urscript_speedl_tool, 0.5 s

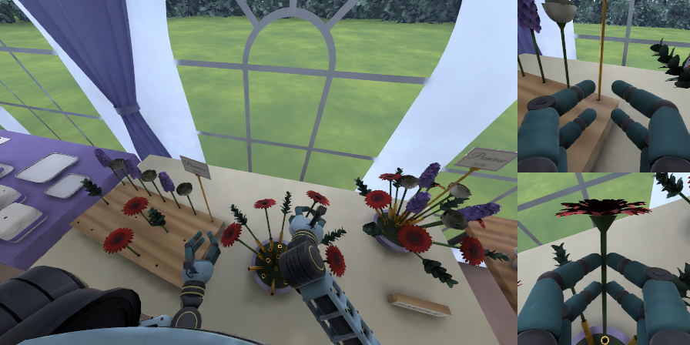R 154 486 278, 31 53 79, 87 18 -47, 2, tips 18 -9 131, 19 9 131, -19 10 131, -19 -9 131. L -174 561 236, -2 12 99, 100 -3 2, 16, tips 19 16 131, 19 -17 132, -19 -16 132, -19 16 131. Base. Camera 681, 0 72 69, 100 0 0

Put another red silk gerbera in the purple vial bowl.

speedl(in_tool([0.000, 0.000, 0.001, 0.00, 0.00, 0.00]), a=5) # right
rq_move(255) # right
set_thumb([0.000, 0.000, 0.000]) # right
set_index([0.000, 0.000, 0.000]) # right
set_middle([0.000, 0.000, 0.000]) # right
set_ring([0.000, 0.000, 0.000]) # right
speedl(in_tool([0.025, -0.030, 0.044, 0.02, 0.02, 0.01]), a=5) # left
rq_move(217) # left
set_thumb([0.000, 0.000, 0.000]) # left
set_index([0.000, 0.000, 0.000]) # left
set_middle([0.000, 0.000, 0.000]) # left
set_ring([0.000, 0.000, 0.000]) # left
set_base([0.000, 0.000, 0.000])
